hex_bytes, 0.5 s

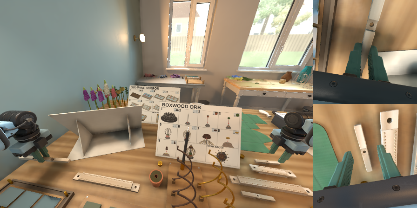R 588 459 365, 0 100 0, -11 0 -99, 41. L -518 439 339, 0 100 0, 8 0 100, 13. Base. Head -6 26. Camera 514, 0 44 90, 100 0 0

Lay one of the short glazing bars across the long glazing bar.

8097EF882800800800BF78007FD7B0800800800FFF800800800800800
